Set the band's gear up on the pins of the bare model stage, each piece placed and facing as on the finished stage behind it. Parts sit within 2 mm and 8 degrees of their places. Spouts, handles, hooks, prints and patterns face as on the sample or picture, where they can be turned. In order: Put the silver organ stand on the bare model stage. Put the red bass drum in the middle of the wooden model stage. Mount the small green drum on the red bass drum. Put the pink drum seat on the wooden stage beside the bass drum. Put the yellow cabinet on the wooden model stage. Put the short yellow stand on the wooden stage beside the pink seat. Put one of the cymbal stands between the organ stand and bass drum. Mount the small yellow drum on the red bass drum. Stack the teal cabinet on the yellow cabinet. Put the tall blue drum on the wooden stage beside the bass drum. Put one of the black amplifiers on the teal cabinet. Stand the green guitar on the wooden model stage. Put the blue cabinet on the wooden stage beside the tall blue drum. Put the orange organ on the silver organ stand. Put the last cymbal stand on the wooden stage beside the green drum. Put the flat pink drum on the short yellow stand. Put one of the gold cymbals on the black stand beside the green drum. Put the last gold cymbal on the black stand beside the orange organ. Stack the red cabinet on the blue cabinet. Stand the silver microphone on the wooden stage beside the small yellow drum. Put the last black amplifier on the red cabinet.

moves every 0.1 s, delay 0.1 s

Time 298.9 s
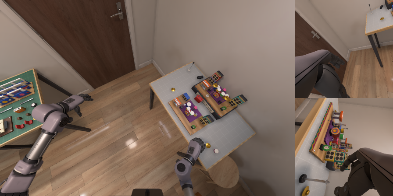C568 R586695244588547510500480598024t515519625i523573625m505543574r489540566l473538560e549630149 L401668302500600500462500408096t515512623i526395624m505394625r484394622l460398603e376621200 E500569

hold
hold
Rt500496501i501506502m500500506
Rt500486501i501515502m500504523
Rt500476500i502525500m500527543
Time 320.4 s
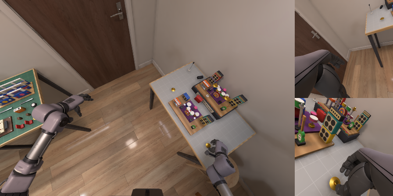C568 R611713241500600500565500576029t515525624i522570626m505569625r489540566l473538560e591623153 L401668302500600500462500408096t515512623i526395624m505394625r484394622l460398603e377621200 E500569

R500508501
R500517500t500501500i500497500m500498500
R499516500t500504500i499494500m500495500
R500511500m500495500
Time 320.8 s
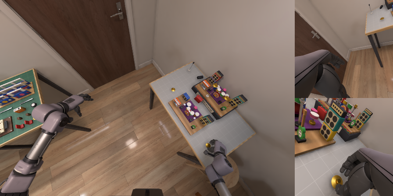C568 R611718241500600500565500576027t515525624i522568626m505567625r489540566l473538560e589625154 L401668302500600500462500408096t515512623i526395624m505394625r484394622l460398603e376621200 E500569

R501506501t500504500i499494500m500495500
R500505500t500503500i499494500m500495500
Rt500503501i499494500m500495500
Rt500503501i499494500m500495500
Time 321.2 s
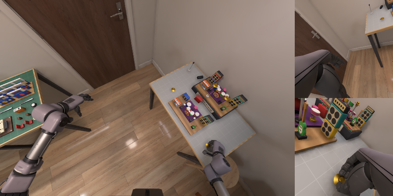C568 R611720241500600500565500576015t515530624i522560626m505561625r489540566l473538560e587627155 L401668302500600500462500408096t515512623i526395624m505394625r484394622l460398603e376621200 E500569

Rt500504500i499493500m500495500
Rt500501499i500498499m500495500
Rm500495500
Rt500504499i500496499m500500499
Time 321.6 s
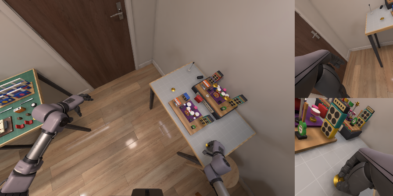C568 R611720242500600501565500576009t515531625i521556626m505554625r489540566l473538560e587627155 L401668302500600500462500408096t515512623i526395624m505394625r484394622l460398603e376621200 E500569

Rt501510498i499494499m500500499r500500499l500500499
R500501500t501515496i499491498m500498498r500500497l500500497
R500499500t502516496i499491497m500495498
R500489500t502513496r500500497l500500498
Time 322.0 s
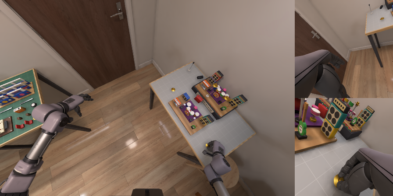C568 R611720242500600501565500576007t514533624i521555626m505554625r489540564l473538557e587627155 L401668302500600500462500408096t515512623i526395624m505394625r484394622l460398603e376621200 E500569

R500478502t502511497m500496499r500500497l500500498
R495470510t502510497i499492497m500497499r500500497l500500498
R489467519r500500497l500500498
R483469529t502511497r500501497l500501498
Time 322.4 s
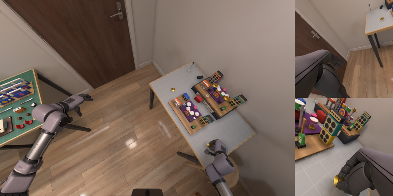C568 R610710244500600501565500576006t514533624i521554626m505554625r489540560l473538555e590624153 L401668302500600500462500408096t515512623i526395624m505394625r484394622l460398603e376621200 E500569

R480471536t502511497r500501497l500501498
R477475540l500501498
R476477541r500501498l500501498
R476478542
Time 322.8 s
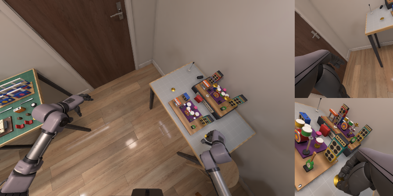C568 R601699259500600501565500576006t514533625i521554626m505554625r488541557l473539552e585631159 L401668302500600500462500408096t515512623i526395624m505394625r484394622l460398603e376621200 E500569

R476479541
R476480542
R476482542
R479489538
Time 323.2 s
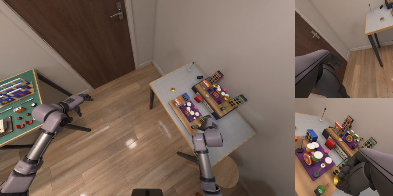C568 R591690277500600501565500576006t514533625i521554626m505554625r488542556l472540551e569645175 L401668302500600500462500408096t515512623i526395624m505394625r484394622l460398603e377621200 E500569

R482497531
R488506521
R494512510
R499510502
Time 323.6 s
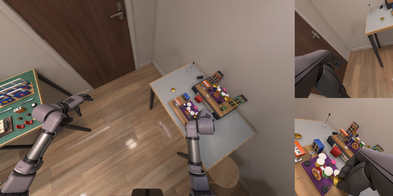C568 R585690289500600500565500576006t514533625i521554626m505554625r488542556l472540551e556650189 L401668302500600500462500408096t515512623i526395624m505394625r484394622l460398603e377621200 E500569

hold
hold
hold
R500501500
R500504500
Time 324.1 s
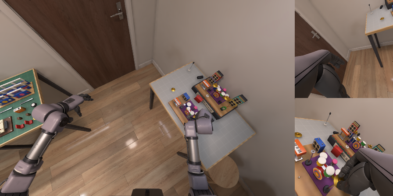C568 R584691289500600500565500576006t514533625i521554626m505554625r488542556l472540551e556650190 L401668302500600500462500408096t515512623i526395624m505394625r484394622l460398603e376621200 E500569

R500506500
R500505500
R500504500
R500503500
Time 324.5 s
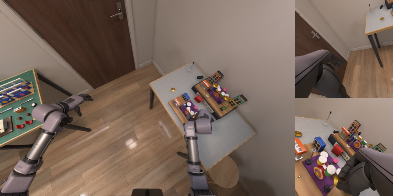C568 R584693289500600500565500576006t514533625i521554626m505554625r488542556l472540551e556650190 L401668302500600500462500408096t515512623i526395624m505394625r484394622l460398603e376621200 E500569

R500503500
hold
hold
Rt503513496m500497498r500501500l500501499
Rt504514496i499491497m500496498
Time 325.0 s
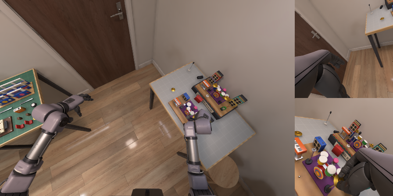C568 R584694289500600501565499576006t515533625i521554626m505554625r488542556l472540551e556650190 L401668302500600500462500408096t515512623i526395624m505394625r484394622l460398603e376621200 E500569

R500501499499499500500t503514496
Rt501507498i500496498m500498499
Rt499500500i500500499m500501500r500499500l500499501
Rt500499500i500501500
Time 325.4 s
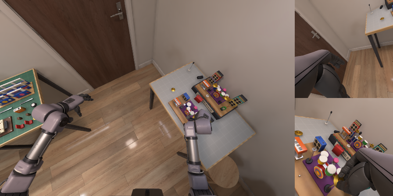C568 R584694289500600500565500576006t515533625i521555626m505554625r488543556l472541550e556650190 L401668302500600500462500408096t515512623i526395624m505394625r484394622l460398603e376621200 E500569

Rt500499500m500501500
Rt500499500i500501500m500501500
Rt500499500i500502500m500502500
Rt500495499i501506499m500506500r500500501
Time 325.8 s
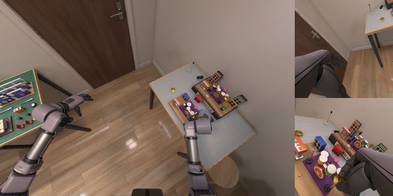C568 R584694289500600500565500576010t515530625i521556626m505555625r488542556l472540551e556650190 L401668302500600500462500408096t515512623i526395624m505394625r484394622l460398603e376621200 E500569

Rt500492499i501513499m500510500r500499505l500499504
Rt500491500i501515499m500511501r500499505l501498505
Rt500496500i501508500r500499506l500498505
Rt500501500i500501500r500499505l500499504
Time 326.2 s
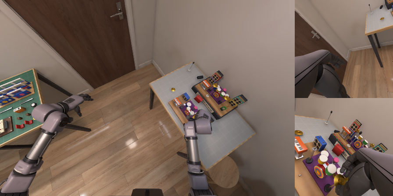C568 R584694289500600500565500576031t515522624i523570625m505566625r489541561l473538556e556650190 L401668302500600500462500408096t515512623i526395624m505394625r484394622l460398603e376621200 E500569

Rl500500503
Rt500502500m500501500r500500502
hold
Rr500500501
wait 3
Lr501511501l501502501
Lr504542494l505524507
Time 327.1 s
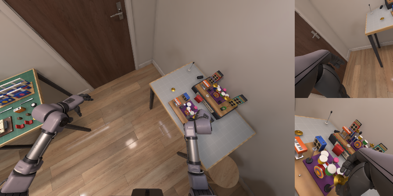C568 R584694289500600500565500576030t515524624i522569625m505569625r489540566l473538559e556650190 L401668302500600500462500408096t515512623i526395624m505394625r484394622l460398603e376621200 E500569

Lr505562467l511553495
Lr503548448l512559467
Lr501519459l507535454
Lr500503479l501508468
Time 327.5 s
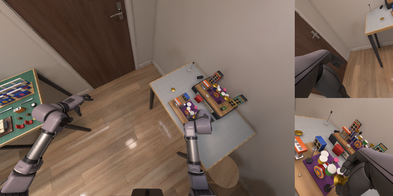C568 R584694289500600500565500576030t515524624i522569625m505569625r489540566l473538559e556650190 L401668302500600500462500408096t515512623i526395624m505394625r489458589l472454596e376621200 E500569

Lr500500492l499498486
Ll500499494
R502491502500495500500 L499507493500501500500t500496501i500503501m500504500
R506477505500486500500 L498518483500504500500t500493501i499507501m500507500
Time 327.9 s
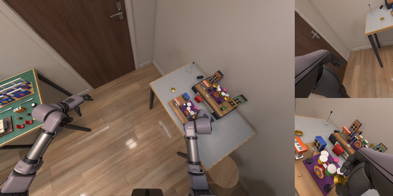C568 R584694289500600500565500576030t515524624i522569625m505569625r489540566l473538559e556650190 L401668302500600500462500408096t515512623i526395624m505394625r489460567l473462561e376621200 E500569

R511469508500477500500 L497529473500506500500t500491501i499510501m500510500
R513468511500469500500 L496536467500507500500t500490500i499510500m500510500
R514471512500466500500 L495537465500507500500t500490500i499509500m500511500
R514474513500465501500 L495538464500508500500t500490500i499509500m500511500
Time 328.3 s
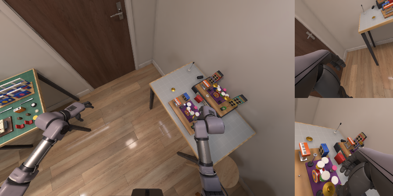C568 R588683292500600500538500592030t515524624i522569625m505569625r489540566l473538559e573648190 L400679292500600500455500411081t515502624i525406626m505405625r489460566l473462560e374617192 E500569

R514476513500464501500 L495539463500508500500t500490500i499510500m500511500
R514478513500465501500 L495538464500508500500t500489500i499510500m500510500
R513480511500470501500 L495538464500508500500t500489500i499510500m500510500
R510484509500477501500 L495538465500508500500t500490500i499510500m500510500
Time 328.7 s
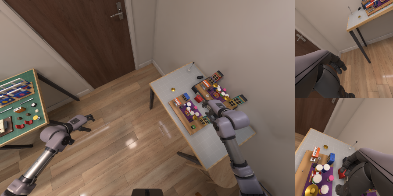C568 R594673298500600500487500599030t515524624i522569625m505569625r489540566l473538559e606633193 L397696277500600500444500417055t515489624i524418626m505419625r489460566l473462560e375614184 E500569

R506491506500485501500 L495536467499507500500t500490500i499506500m500505500
R503497503 L495529472499506500500t500498500i499506500m500505500
L497519481500504500500t500497500m500504500
R500500500500500500500 L499509491t500498499i500503499m500502499
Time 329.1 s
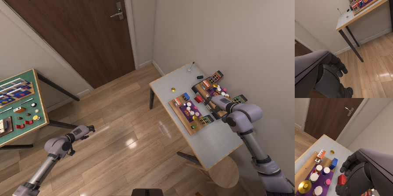C568 R597668300500600500464500593030t515524624i522569625m505569625r489540566l473538559e619622198 L395711263500600500436500423035t515478624i523428626m505428625r489460566l473462560e379617178 E500569

R500500500 Lt501487497i499507498m500505498r500500497l500500498
Lt500499500i500500499m500501500r500500499l500501500
Lt500497500i500501500m500502500l500500499
Lt499505501i500497501m500498501r500500502l500500501
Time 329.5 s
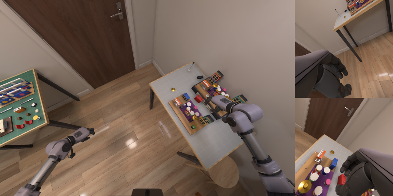C568 R597668300500600500464500593030t515524624i522569625m505569625r489540566l473538559e619621198 L395713261500600500435500424022t516471623i522434624m505433624r489460565l473462559e380617178 E500569

Li500498501r500500501
B500500498
B501502493
B503503486
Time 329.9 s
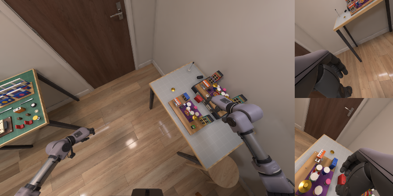C568 R597668300500600500464500593030t515524624i522569625m505569625r489540566l473538559e619621198 L395713261500600500435500424029t515475624i522431625m505431625r489460566l473462560e380617178 E500569

B504505479
B505506473
B507508465
B508509459
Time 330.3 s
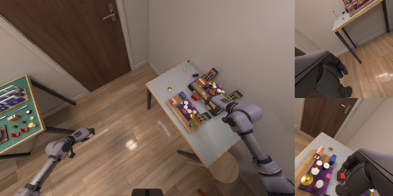C569 R602671299500600500464500593030t515524624i522569625m505569625r489540566l473538559e624624198 L400715261500600500435500424029t515475624i522431625m505431625r489460566l473462560e385620177 E500569

B509510453
B510511447
B512512442
B513514437
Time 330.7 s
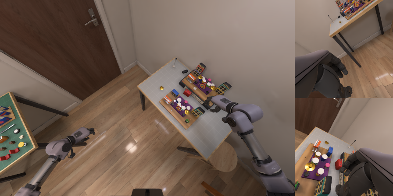C570 R600670296499600500464500593030t515524624i522569625m505569625r489540566l473538559e622623195 L397714257500600500435500424029t515476624i522431625m505431625r489460566l473462560e383619171 E500569

B513515432
B514515428
B515515425
B516516421
